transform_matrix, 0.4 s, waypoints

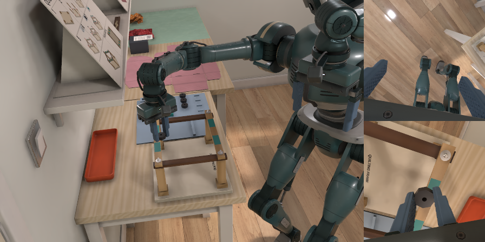R 578 -226 197, -1 0 -100, 100 -7 -1, 27. L 450 214 398, 0 0 -100, 0 -100 0, 110. Base. Camera 1086 547 840, -51 -66 -55, -76 65 -8
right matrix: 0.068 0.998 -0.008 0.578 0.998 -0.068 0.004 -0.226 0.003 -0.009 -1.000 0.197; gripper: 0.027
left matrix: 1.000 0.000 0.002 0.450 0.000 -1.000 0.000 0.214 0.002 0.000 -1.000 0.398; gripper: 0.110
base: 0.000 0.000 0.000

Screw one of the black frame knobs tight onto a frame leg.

right matrix: 0.047 0.999 0.003 0.626 0.999 -0.047 0.000 -0.186 0.000 0.003 -1.000 0.195; gripper: 0.000
left matrix: 1.000 0.000 0.001 0.450 0.000 -1.000 -0.001 0.214 0.001 0.001 -1.000 0.398
